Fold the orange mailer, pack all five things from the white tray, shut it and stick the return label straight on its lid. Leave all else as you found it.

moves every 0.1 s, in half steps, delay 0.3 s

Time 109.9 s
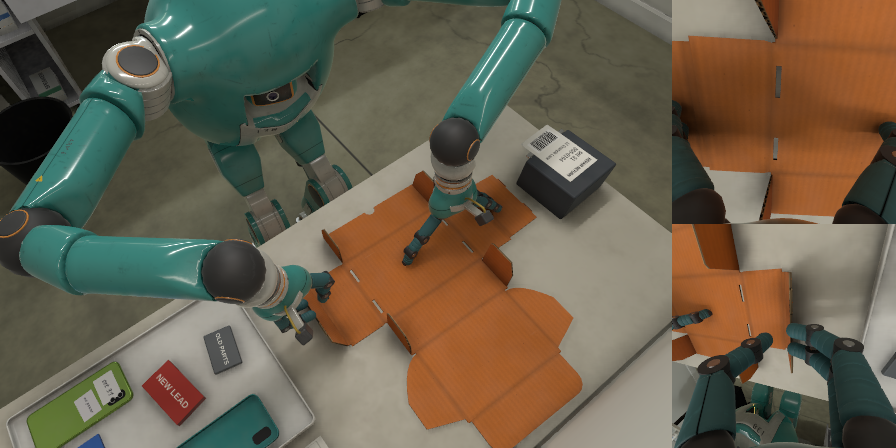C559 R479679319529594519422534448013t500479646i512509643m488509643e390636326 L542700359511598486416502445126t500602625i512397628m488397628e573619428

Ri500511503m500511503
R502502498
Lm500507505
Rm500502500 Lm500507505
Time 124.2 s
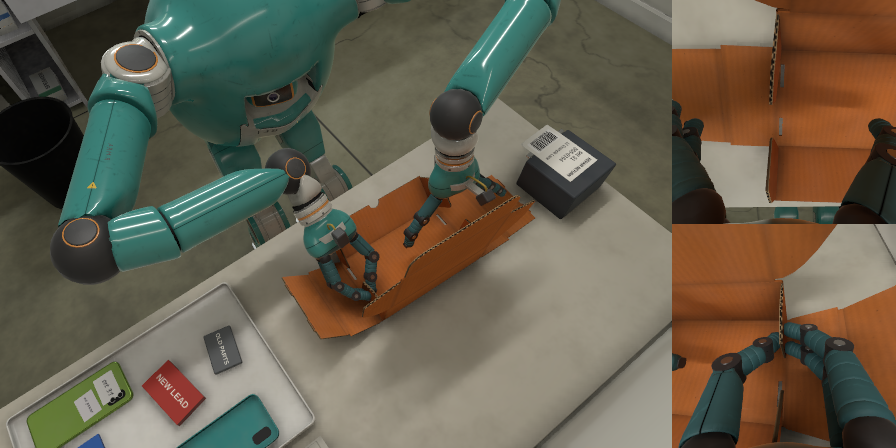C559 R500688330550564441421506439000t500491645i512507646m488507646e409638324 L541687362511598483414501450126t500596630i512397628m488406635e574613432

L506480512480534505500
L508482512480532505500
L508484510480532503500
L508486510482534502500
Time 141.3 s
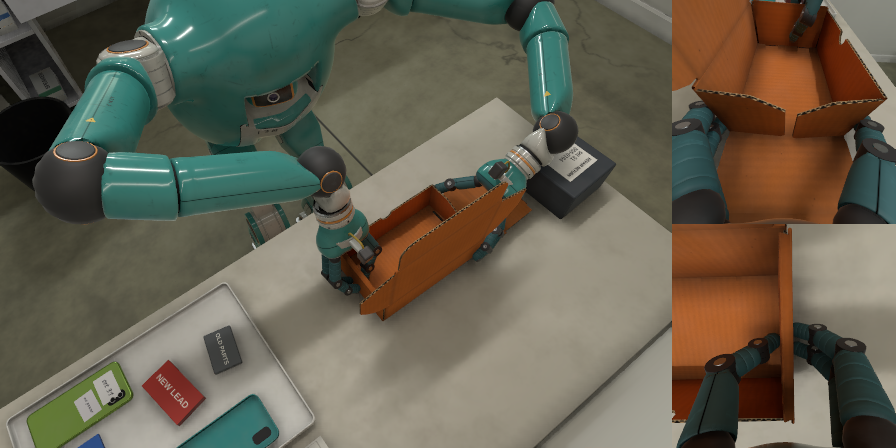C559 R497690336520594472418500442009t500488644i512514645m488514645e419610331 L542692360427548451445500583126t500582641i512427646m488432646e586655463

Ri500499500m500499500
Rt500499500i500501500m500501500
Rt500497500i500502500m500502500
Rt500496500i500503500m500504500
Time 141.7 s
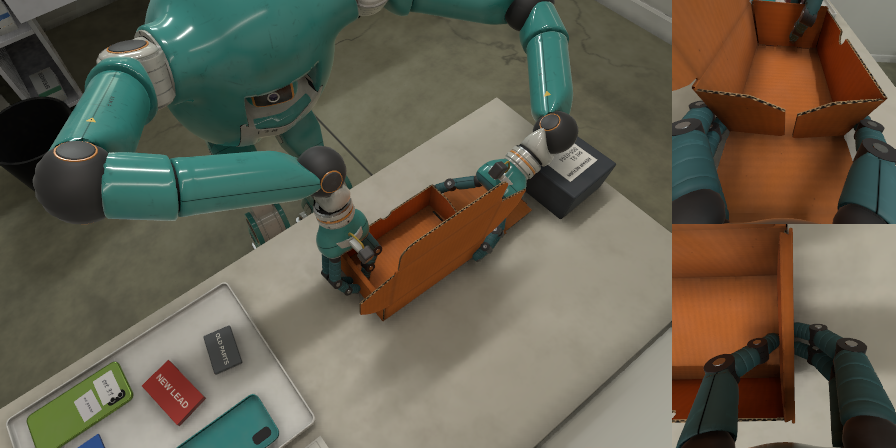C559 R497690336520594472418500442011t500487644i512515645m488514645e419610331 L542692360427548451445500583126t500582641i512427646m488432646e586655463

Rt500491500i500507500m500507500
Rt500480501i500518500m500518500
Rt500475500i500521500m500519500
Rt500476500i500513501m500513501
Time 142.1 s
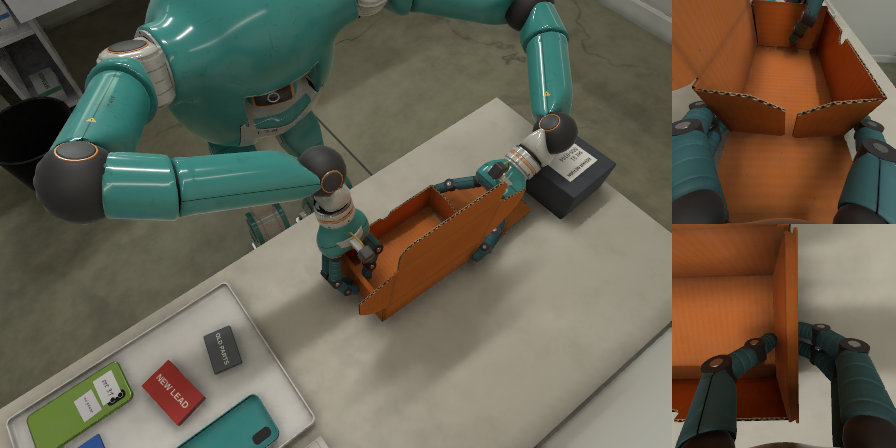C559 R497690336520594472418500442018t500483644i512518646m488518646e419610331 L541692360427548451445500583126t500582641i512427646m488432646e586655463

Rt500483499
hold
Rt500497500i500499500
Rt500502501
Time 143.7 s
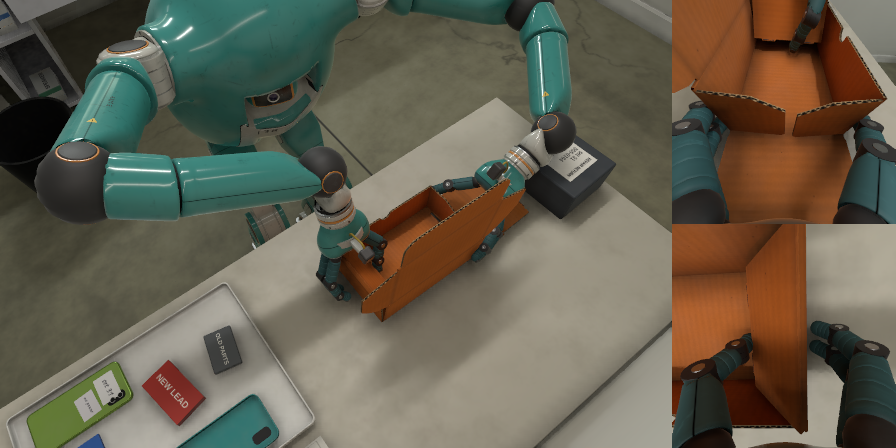C559 R498691336520594472418500442057t500462646i512536647m488536647e419610331 L541692360427548451444500583126t500582641i512427646m488432646e586655463

hold
Rt500504499
hold
R498498498t500502500i500492500m500492500
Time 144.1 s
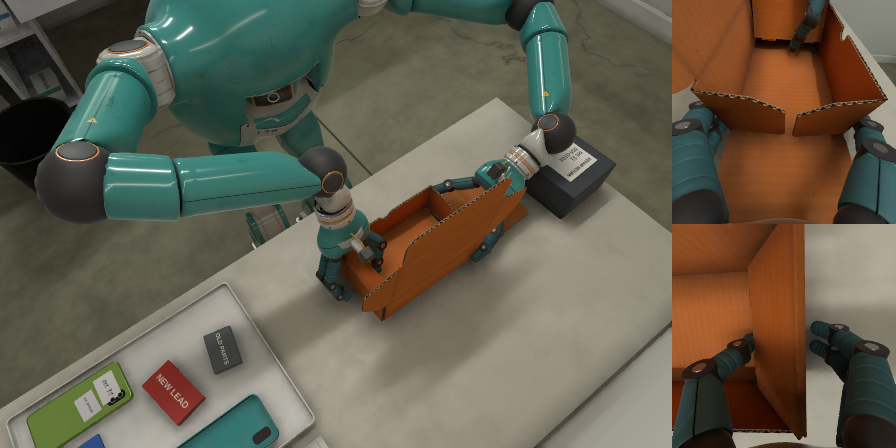C559 R498691336520594472418500442055t500464646i512536647m488536647e419610331 L541692360427548451444500583126t500582641i512427646m488432646e586655463

R498496498t500501500i500488500m500488500
Rt500501500i500488500m500488500
R498494500t500501500i500488500m500487500
Rt500506499i500499499m500498499
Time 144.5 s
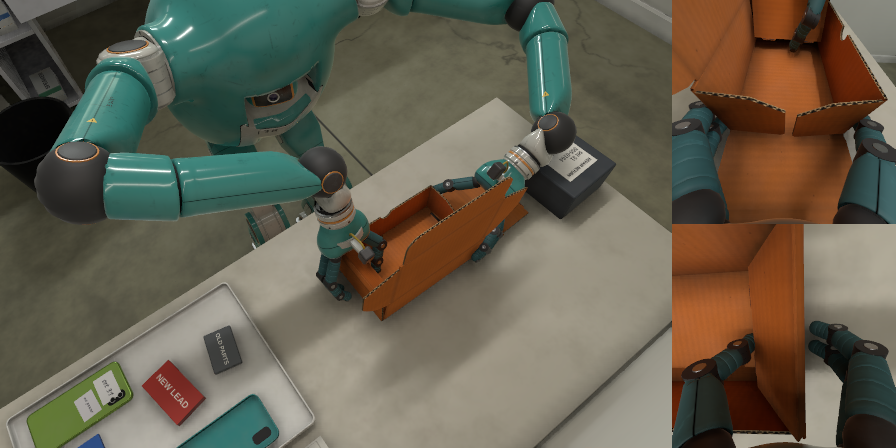C559 R497691336520594472418500442052t500464646i512533647m488533647e419610331 L541692360427548451444500583126t500582641i512427646m488432646e586655463

R500494498t500516497i500495498m500495498
R502496494494500496500t500526493i500490495m500490495
R508496486484500488500t500527492i500486495m500487495
R511498480474500483500t500525492i500484495m500483494e502496502
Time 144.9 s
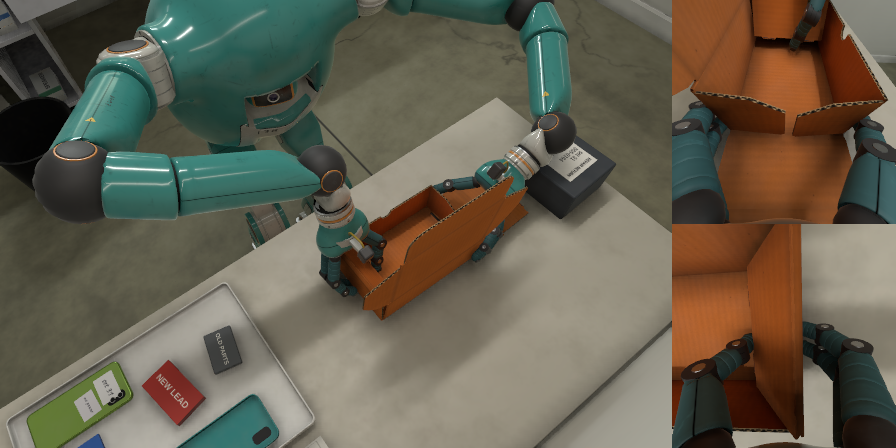C559 R497690336520594472418500442042t500463646i512523646m488522646e419610331 L541692360427548451444500583126t500582641i512427646m488432646e586655463

R515500480469500479500t500518494i500483495m500481494e508498502
R519498479469500479500t500510498i500485496m500483495 Li500506502m500514503
R519498479471498479500i500486496m500484495
R522498481471498477500t500506499i500488496m500484495
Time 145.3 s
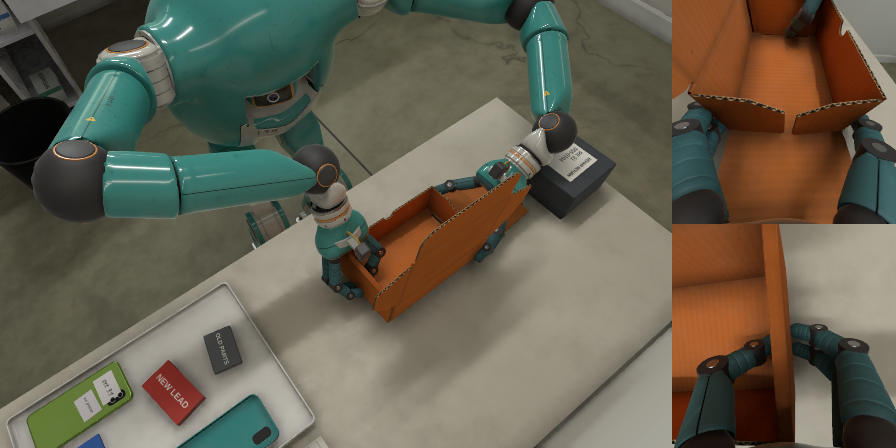C559 R499689332528587459418499443007t500489639i512512643m488513643e419610331 L542692360428548450443500582126t500581642i512426646m488431646e586655463

R520500481469500477500t500504500i500493498m500490498
R518500486475500481500t500501500i500497499m500494499 Lt500488505i500507503m500516502
Rt500498501i500501501m500496500 Lt500486505i500503502m500510501
R502500500496500496500t500496501i500503501m500498499 Lm500500501
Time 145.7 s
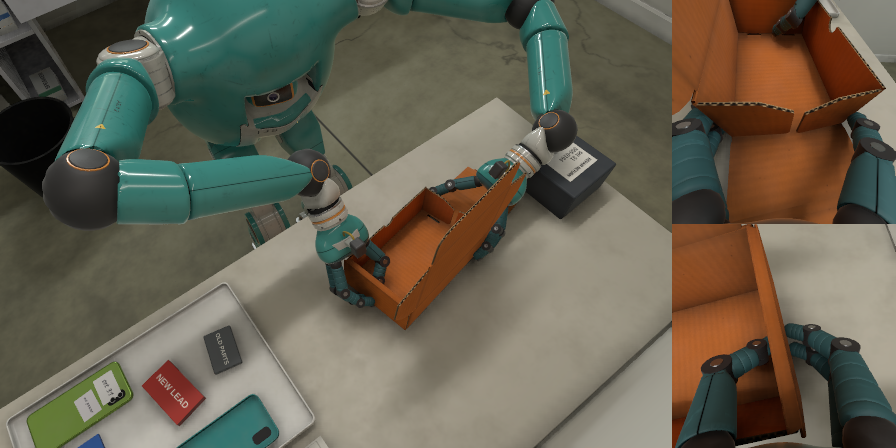C559 R503689326540571442418499443005t500488642i512507643m488511644e420612330 L542692360428548450443501582126t500578643i512430647m488435647e586654464

Rt500495502i500504501m500499500 Lt500491502i500502501m500503500
Rt500497501i500502501m500497499 Lm500497500
Rt500499501i500502501 Lm500505499
Rt500499501m500498500 Lt500497500i500503500m500505499
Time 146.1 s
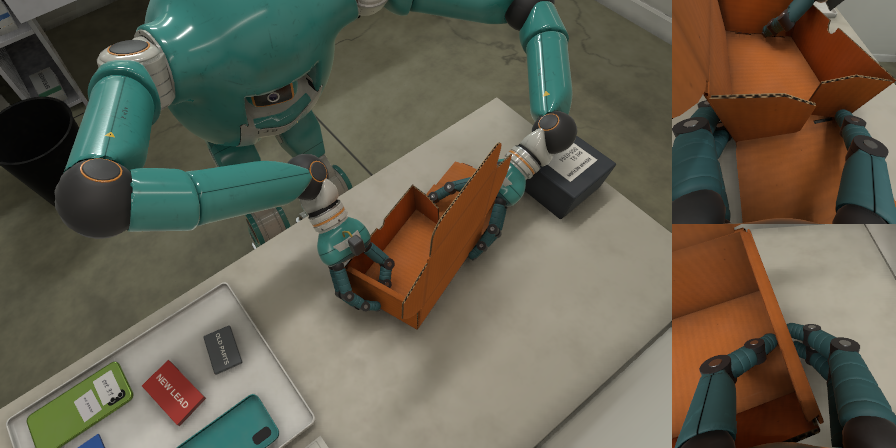C559 R504689325545563437418500442010t500484643i512509645m488513646e422616329 L541692360427548451444500583109t500566648i512433649m488445649e586655463

Rm500497500 Lt500499499i500502499m500505499
Rt500506499i500496499m500491497 Li500501498m500502499
R500502500t500515494i500489496m500484493 Lt500502498m500492500
Rt500523490i500484493m500479490 Lt500502498m500487500
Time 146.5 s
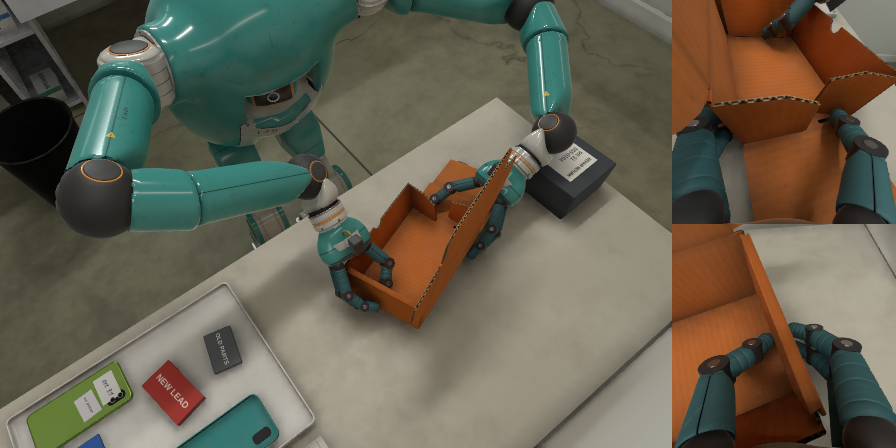C559 R504689325545563437418500442015t500480645i512511646m488513647e422616329 L541692360427548451444500583100t500560649i512437649m488450648e586655463

R500502498t500519491 Lt500503499i500499499m500487500
Rt500520491i500488495m500479490 Lt500505499i500497499m500490499
R500502500 Lt500505499m500495499
hold
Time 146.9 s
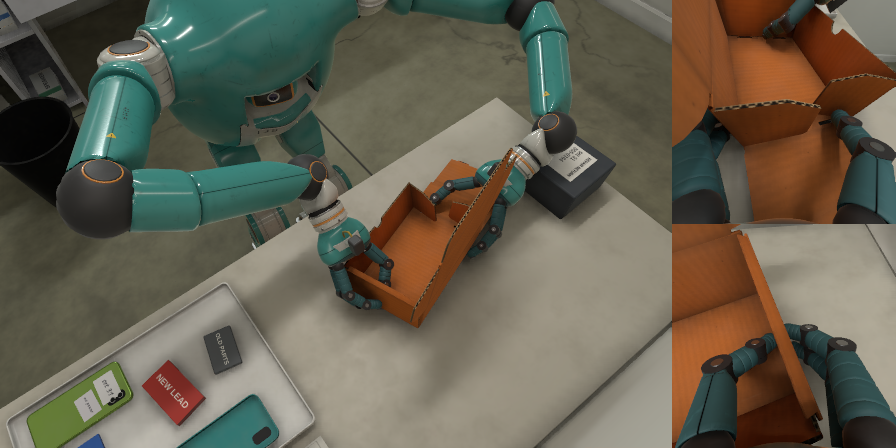C559 R504689325545563437418500442005t500485644i512505644m488510645e422616329 L541692360427548451444500583106t500562647i512437648m488441648e586655463

R500502500i500488494 Lt500502499
hold
hold
hold
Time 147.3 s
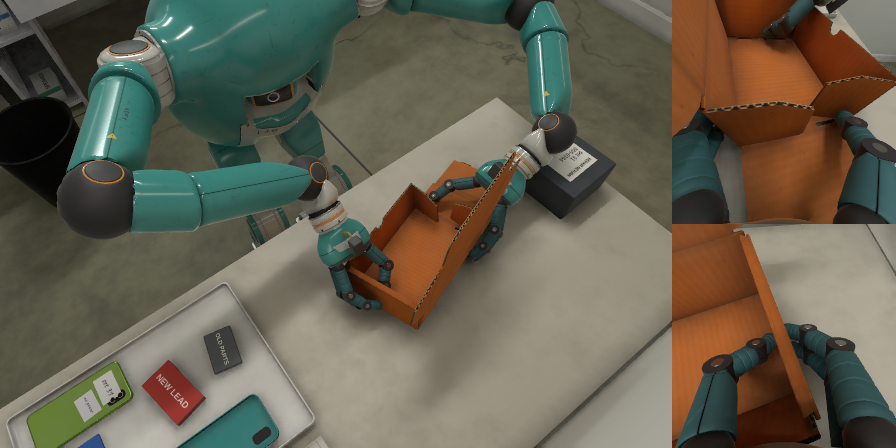C559 R504690325545563437418500442005t500485644i512505644m488509645e422616329 L541692360427548451444500583115t500567646i512435647m488435647e586655463

Lt500502500i500498500m500498500
Lt500509499i500490499m500490499
Lt500517494i500482494m500482494
Lt500526485i500479489m500478489
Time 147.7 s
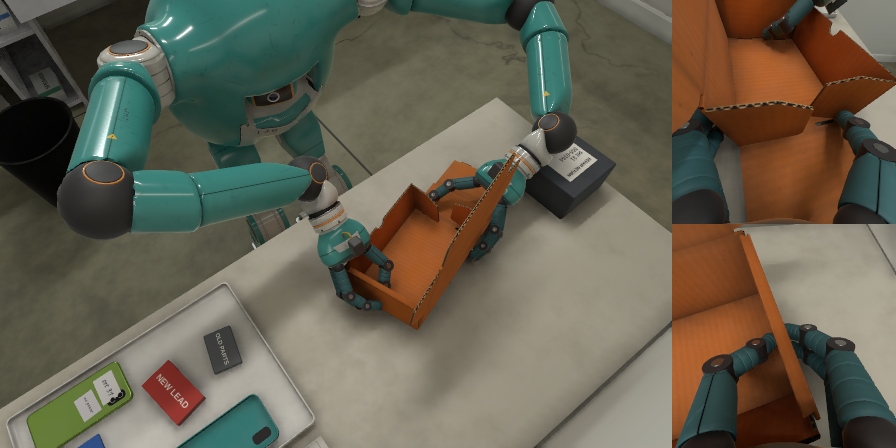C559 R504690325545563437419500442005t500485644i512505644m488509645e422617329 L541692360427548451444500583116t500568645i512434647m488434647e586655463

Lt500519488
Lt500509494
Lt500501500i500496497
Lt500498502
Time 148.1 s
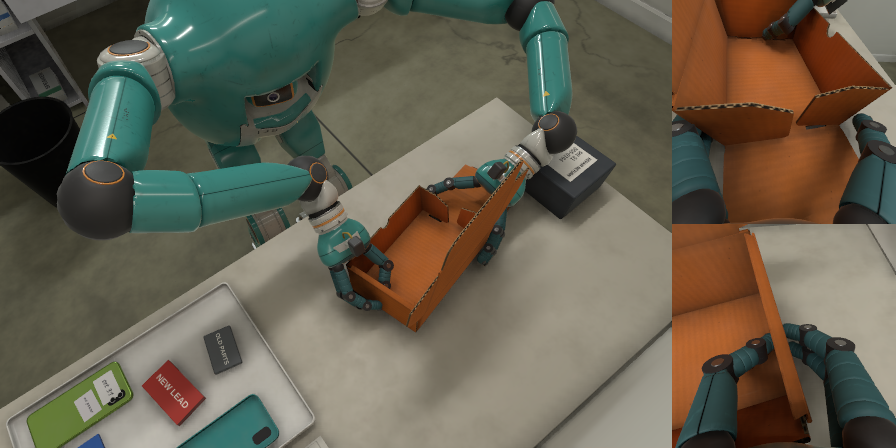C559 R504690325545563437418500442004t500485644i512504644m488508645e422617329 L541692360427548451444500583126t500588637i512416640m488416640e586655463

Rm500482491
hold
hold
R500502502504502502500 L514490510
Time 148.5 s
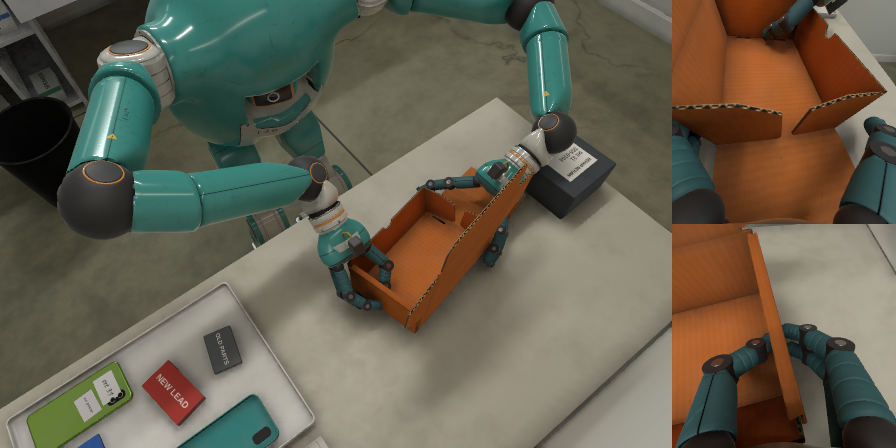C559 R504690325545563437418500442004t500485644i512504644m488508645e422617329 L541692360427548451444500583126t500592634i512410636m488410636e586655463

R498506502508504506500e506492504 L533478523
R496508502512506508500 L545472531
R494508504512506510500 L545470531
R496504502508504506500 L531478521
R498502502504502502500 L512490508
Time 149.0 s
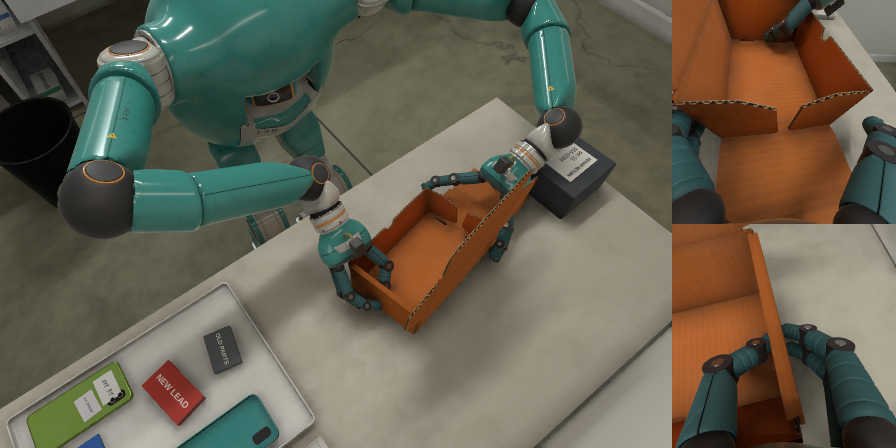C559 R504691325543566438418500443004t500485644i512504644m488508645e423616329 L545690362427548451444500583126t500591635i512410636m488409636e587653465

hold
R500500500
Lt500498501m500501501
R492500506500506500500 L502490508506492504500t500490507i500508506m500510507
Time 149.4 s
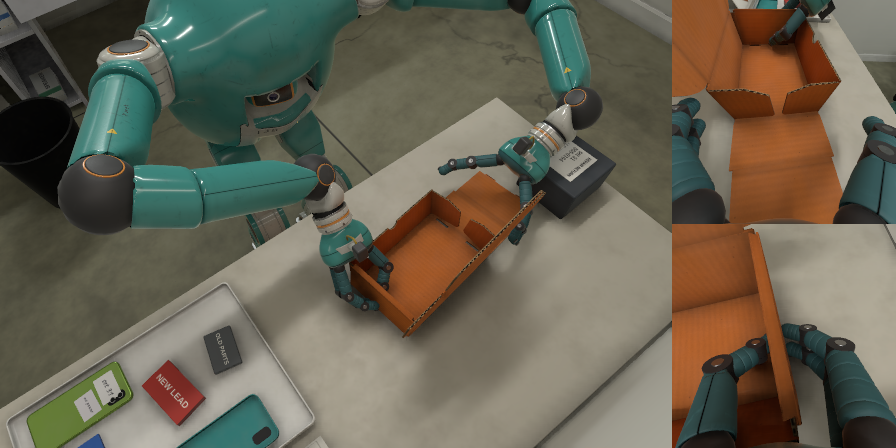C559 R503692326538571441416500446004t500485644i512504644m488508645e423615330 L551685367427548451444500583126t500591635i512410636m488409636e587650470

R482500514500516500500i500487493m500483492 L504476516512480510500t500488508i500510508m500512508
R477500521500520500500 L505466522516474512500t500489507i500511507m500512508
R477500523500522500500e524496507 L505466522518472512500t500489506i500512507m500512506
R477502523500522500500e524494507 L505466520518472514500t500491504i500513505m500511504
